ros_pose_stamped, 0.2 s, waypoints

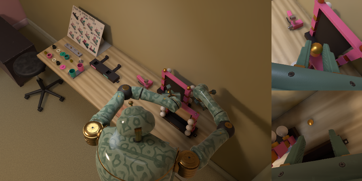R 592 -248 183, 18 -15 -97, -65 -76 -1, 50. L 557 -26 286, 77 31 -57, 37 -93 0, 24. Base. Camera -410 -199 1641, 54 23 -81, 34 -94 -3
right_pose: {position: {x: 0.5923, y: -0.2481, z: 0.1828}, orientation: {x: 0.930, y: -0.347, z: 0.112, w: 0.039}}
right_gripper: {position: 0.0499}
left_pose: {position: {x: 0.5573, y: -0.0264, z: 0.2859}, orientation: {x: -0.869, y: -0.167, z: -0.458, w: 0.088}}
left_gripper: {position: 0.0237}
base: {forward: 0.0000, left: 0.0000, turn_left: 0.000}

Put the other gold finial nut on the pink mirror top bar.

right_pose: {position: {x: 0.5931, y: -0.2494, z: 0.1616}, orientation: {x: 0.879, y: -0.475, z: 0.042, w: 0.017}}
right_gripper: {position: 0.0469}
left_pose: {position: {x: 0.5573, y: -0.0260, z: 0.2853}, orientation: {x: -0.869, y: -0.173, z: -0.455, w: 0.087}}
left_gripper: {position: 0.0004}
